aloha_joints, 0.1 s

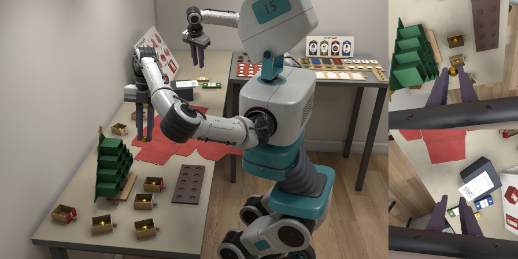R joints 128 34 -110 75 103 -106 -45, 526 -305 1016, 7 -27 -96, 98 -16 12, 26. L joints 146 58 -117 104 112 -115 -34, 371 375 1018, -4 24 -97, -96 -27 -3, 21. Torso joints 218. Base. Camera -279 1205 1649, 42 -75 -50, -88 -47 -3
[2.545, 1.019, -2.050, 1.819, 1.954, -2.011, -0.596, 0.16, 2.235, 0.599, -1.928, 1.312, 1.805, -1.853, -0.793, 0.20, 0.218, 0.000, 0.000, 0.000]

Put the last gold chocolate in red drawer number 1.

[2.595, 1.044, -2.137, 1.690, 1.854, -2.010, -0.808, 0.15, 2.234, 0.599, -1.929, 1.311, 1.805, -1.853, -0.794, 0.20, 0.218, 0.000, 0.000, 0.000]
